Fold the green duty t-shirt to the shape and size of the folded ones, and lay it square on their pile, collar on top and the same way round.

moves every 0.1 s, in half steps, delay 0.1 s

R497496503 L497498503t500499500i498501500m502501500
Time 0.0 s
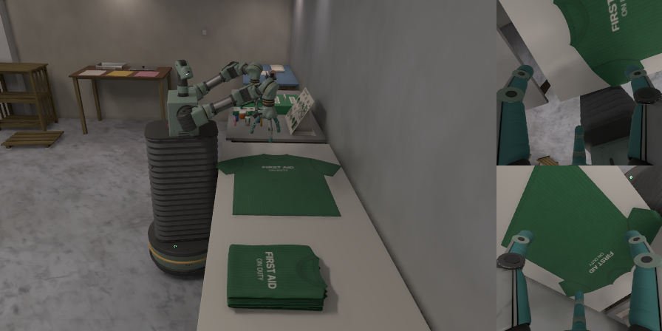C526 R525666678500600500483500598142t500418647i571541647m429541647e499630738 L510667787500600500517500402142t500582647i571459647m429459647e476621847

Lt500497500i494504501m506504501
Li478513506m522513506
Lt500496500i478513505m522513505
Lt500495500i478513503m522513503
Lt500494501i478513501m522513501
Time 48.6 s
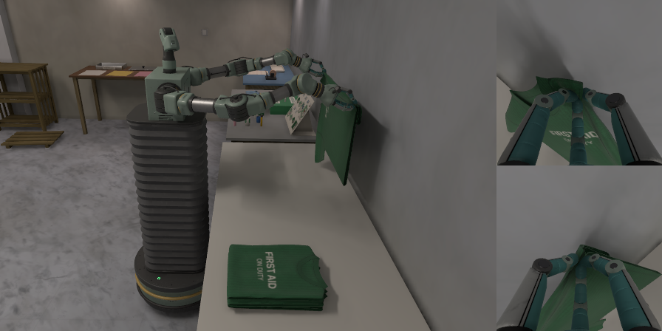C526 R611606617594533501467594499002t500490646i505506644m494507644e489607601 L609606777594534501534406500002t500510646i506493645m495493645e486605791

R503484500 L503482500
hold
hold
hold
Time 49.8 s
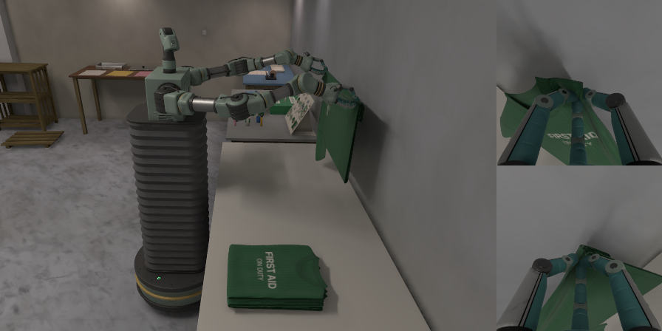C526 R612604617595531502469595499002t500490646i505506644m494507644e489607602 L610604777595531501531405501002t500510646i506493645m495493645e487605790

hold
hold
hold
hold
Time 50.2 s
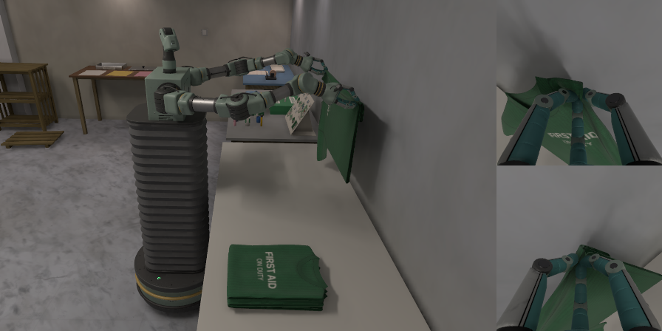C526 R612604617595531502469595499002t500490646i505506644m494507644e489607602 L610604777595531501531405501002t500510646i506493645m495493645e487605790

hold
hold
hold
hold
hold
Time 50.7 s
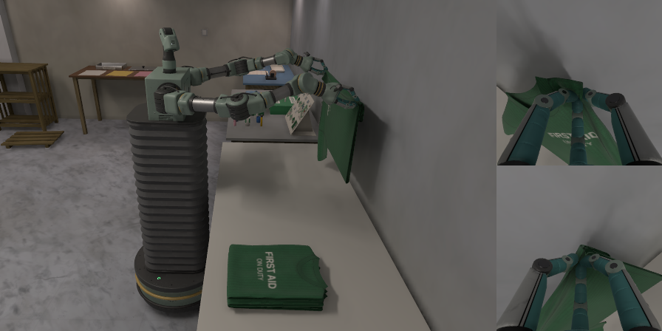C526 R612604617595531502469595499002t500490646i505506644m494507644e489607602 L610604777595531501531405501002t500510646i506493645m495493645e487605790

hold
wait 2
R487498501 L487500501
R482502500 L482502500
R473506500500500503500 L472506501500500503500
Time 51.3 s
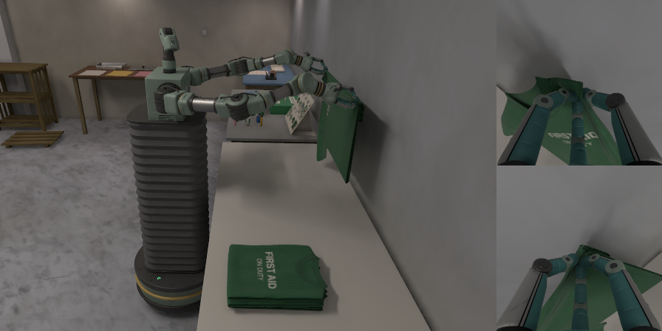C526 R612604617595531502469595499002t500490646i505506644m494507644e489607601 L610604777595531501531405501002t500510646i506493645m495493645e486605791

R464508502501500504500e489506478 L465508499501500504500
R456512502500500506500e483504469 L455514500500500506500
R450516501500500506500 L451518499500500506500
R446520500501500507500 L448520501500500506500
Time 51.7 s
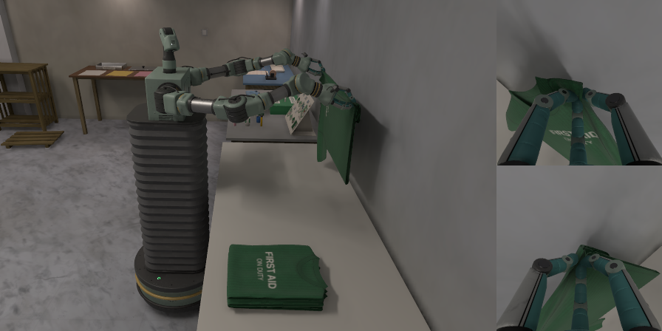C526 R607606617594533502467594499002t500490646i505506644m494507644e486608595 L605606777594533501533406501002t500510646i506493645m495493645e483607797

R448522501501500507500 L448522501501500507500
R448524501500500508500 L449524500501500507500
R449526500500500508500 L449524500500500508500
R452526500 L449526500500500508500
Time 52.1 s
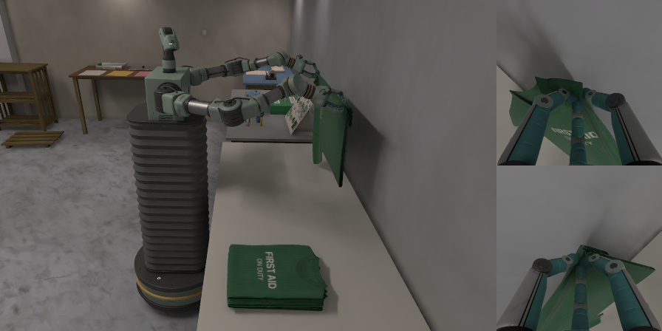C526 R599610617593537502463593499002t500490646i505506644m494507644e482610588 L597610776593537501537407500002t500510646i506493645m495493645e479609803

R452528500501500507500 L450528501
R452530500501500507500 L452530500500500506500
R452532500501500507500 L453532502501500507500
R455532500500500506500 L455532500501500507500
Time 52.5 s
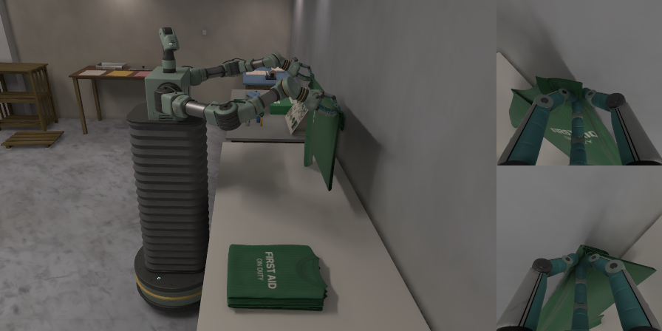C526 R592615617592540502460592499002t500490646i505506644m494507644e478613583 L590616776592540501540408501002t500510646i506493645m495493645e475611808

R455534500498500507500 L455534500501500507500
R455534500498500507500 L455534500498500507500
R455534500501500507500 L455534500498500507500
R455532500501500507500 L455532500500500506500
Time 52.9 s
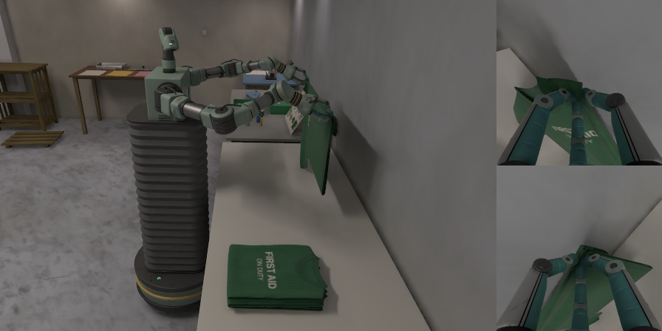C526 R585621617590543501457590499002t500490646i505506644m494507644e474615578 L583621776590544501544410501002t500510646i506493645m495493645e471613812

R456532499 L456534502500500506500
R457534500500500506500 L457534500500500506500
R457534500500500506500 L457534500500500506500
R457534500500500506500 L457534500500500506500
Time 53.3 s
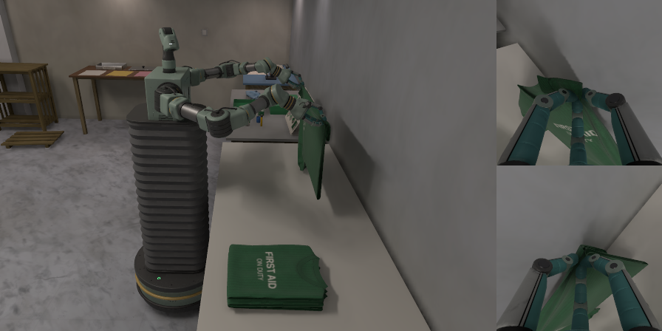C526 R579627617589546501454589499002t500490646i505506644m494507644e470617575 L576627776589547501547411501002t500510646i506493645m495493645e467615816

R457536500500500506500 L457536500500500506500
R457536500500500506500 L457536500500500506500
R457536500500500506500 L457536500500500506500
R459536499500500506500 L457536500501500504500
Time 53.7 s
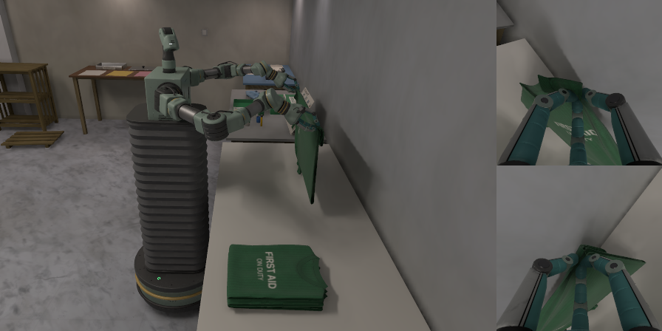C526 R572633617587549501451587499002t500490646i506506644m494507645e467619571 L570634776587549501549413501002t500510646i506493645m495493645e464617819

R457538500 L457536500501500504500
R459536499500500506500 L459536502500500506500
R459536499 L460536501500500506500
R457536500500500506500 L459538499500500506500
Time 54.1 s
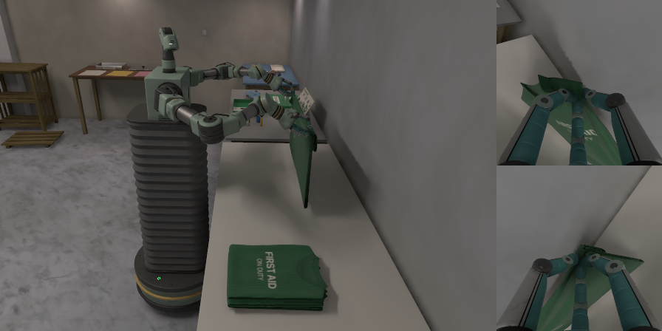C526 R566640617586551501449586499002t500490646i506506644m494507645e463621569 L564640776586552501552414501002t500510646i506493645m495493645e460620822

R457536500500500506500 L457536500500500506500
R457536500500500506500 L457536500501500504500
R459536502501500504500 L459536502501500504500
R459536499501500504500 L459536502501500504500
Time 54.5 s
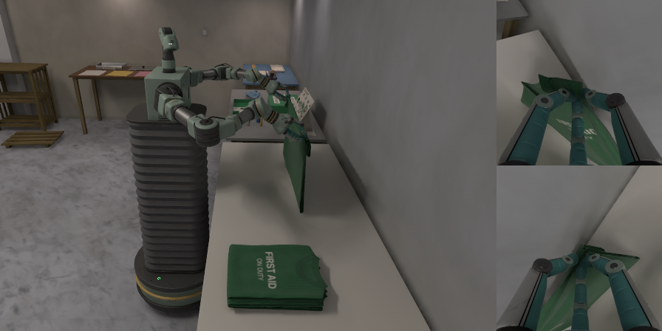C526 R560646617584554501446584499002t500490646i506506644m494507645e460623566 L557647776584554501554416501002t500510646i506493645m495493645e456622824

R459536499 L459536499500500506500
R459536499501500504500 L457536500
R459536499 L459536499
R459538502498500504500 L459536502500500503500
